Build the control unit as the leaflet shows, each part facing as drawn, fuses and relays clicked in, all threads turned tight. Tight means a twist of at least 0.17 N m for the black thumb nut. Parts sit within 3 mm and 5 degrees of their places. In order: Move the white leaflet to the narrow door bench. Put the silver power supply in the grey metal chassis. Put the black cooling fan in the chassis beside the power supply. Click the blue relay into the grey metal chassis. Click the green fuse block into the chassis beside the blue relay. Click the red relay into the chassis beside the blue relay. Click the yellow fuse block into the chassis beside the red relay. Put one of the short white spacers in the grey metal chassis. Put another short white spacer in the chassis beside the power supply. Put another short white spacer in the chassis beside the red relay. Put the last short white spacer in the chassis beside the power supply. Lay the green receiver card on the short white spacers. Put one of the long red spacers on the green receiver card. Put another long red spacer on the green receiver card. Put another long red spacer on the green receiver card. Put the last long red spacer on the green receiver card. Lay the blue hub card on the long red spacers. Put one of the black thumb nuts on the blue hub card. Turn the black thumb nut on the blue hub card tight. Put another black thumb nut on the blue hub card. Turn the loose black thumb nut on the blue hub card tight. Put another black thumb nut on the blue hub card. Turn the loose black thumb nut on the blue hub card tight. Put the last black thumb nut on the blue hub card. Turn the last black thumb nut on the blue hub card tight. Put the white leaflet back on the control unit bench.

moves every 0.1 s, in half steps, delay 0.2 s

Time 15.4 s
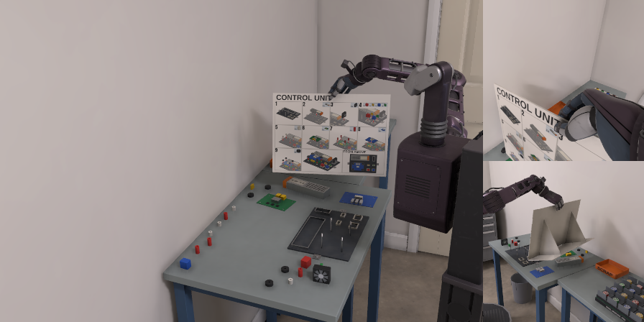C524 R576644717438578503505501600000t513534604i518547605m504544605r490541602l476543592e666629680

R584504602502532499500e515514498
R581516599502520499500e517518498
R575528591t501512495e516526500
R555548565e516530500
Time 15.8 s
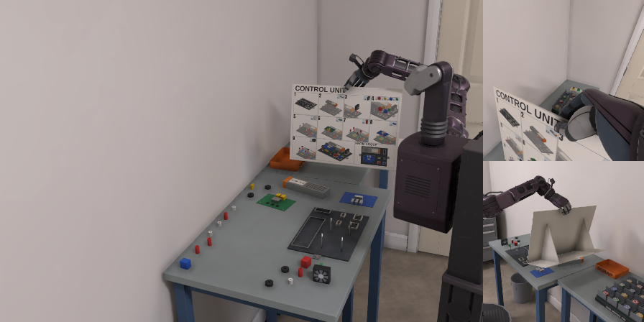C524 R593645738441579518531501595000t513534604i518547605m504544605r490541602l476543592e670633680

R531560538e515528500
R511554513
R501540502
R499520496
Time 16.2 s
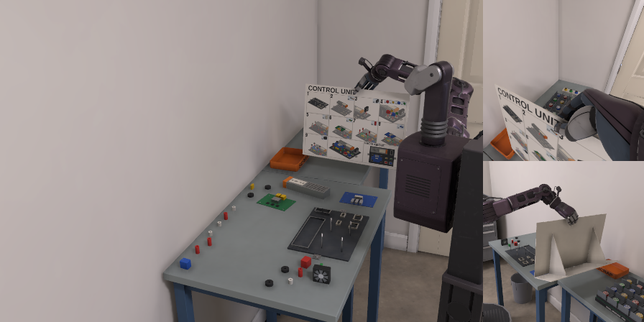C524 R604654752442579520534501594000t513534604i518547605m504544605r490542602l476543592e673638680

hold
hold
hold
hold
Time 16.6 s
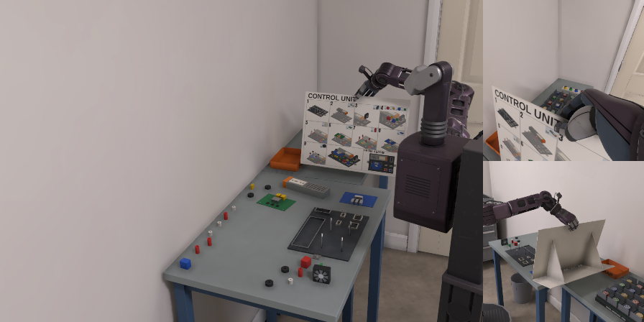C524 R604660753442579521534500594000t513534604i518547605m504544605r490541602l476543592e674640680

hold
R499496498
hold
hold
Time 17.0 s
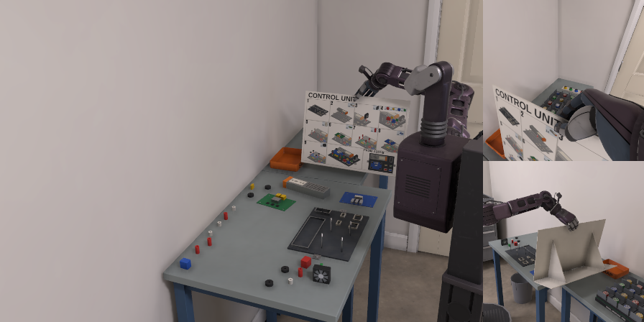C524 R604660753442579521534500594000t513534604i518547605m504544605r490542602l476543592e674640680

hold
R501504496500492500500
R502512494500484500500
R503530497
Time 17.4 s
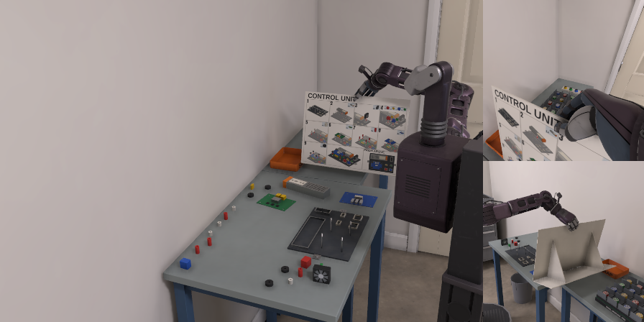C524 R604660753442579521534500594000t513534604i518547605m504544605r490541602l476543592e674640680

R503542497
R501544496
R501536498
R504524507
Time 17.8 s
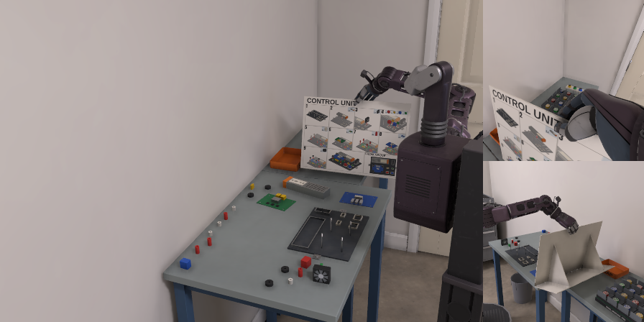C524 R605665753441579517527500596000t513534604i518547605m504544605r490542602l476543592e676643679

R510516517t501511496
R516512531
R523514546
R528516555
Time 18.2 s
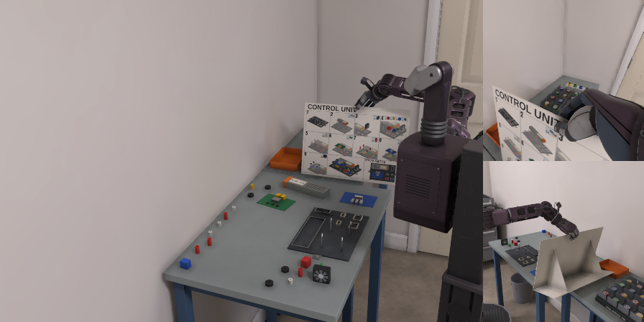C524 R605671755441579517527500596000t513534604i518547605m504544605r490541602l476543592e676645680

R530520558
R527522553
R523522546
R518518532
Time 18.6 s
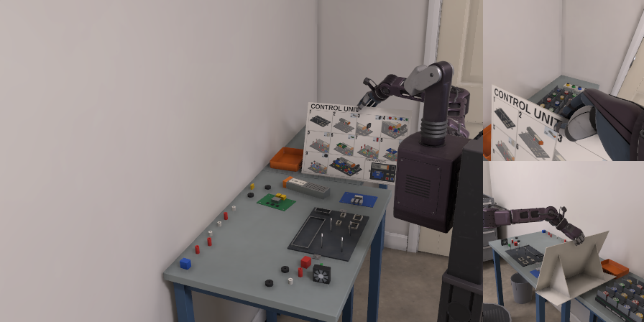C524 R611675765441579516527500596000t514534604i518548605m504543604r490541602l476543592e672644681

R511512520i499492497m500495497
R504504507
hold
hold
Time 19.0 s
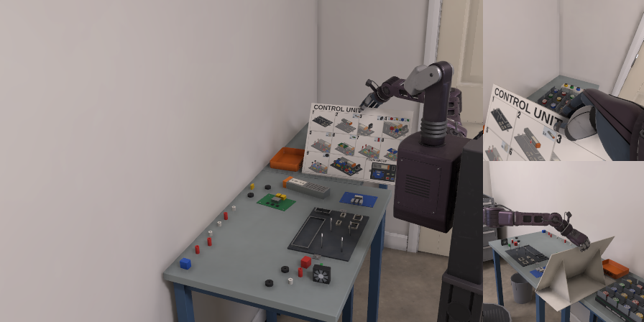C524 R614679773441579516527500596000t514535604i518548605m504543604r490541601l476543592e667644683

hold
Rt499510496
hold
R499500496
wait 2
Rt499505499i500495499m500497499
Rt500499500i500499500m500499500
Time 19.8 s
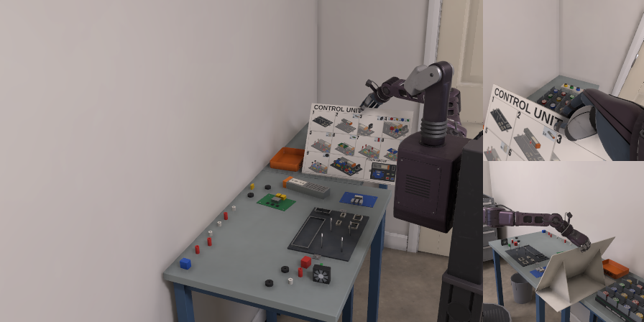C524 R614679774441579517527500596000t514535604i518548605m503543604r490541601l476543592e667644684

Rt500498500i500502500m500502500r500502500l500502500
Rt500496500i500504500m500504500r500505500l500505500
Rt499489500i500510499m500513500r500512500l500515500
Rt499485500i500514499m500515500r500514500l500517500
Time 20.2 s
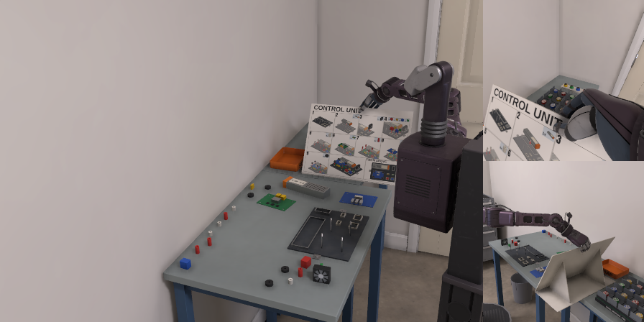C524 R614679774441579517527500596001t515533604i518550606m503544605r490541601l477543592e667644684

Ri500511499
R501498496t499494500i500503500r500509501l501507499
Ri500498500
hold
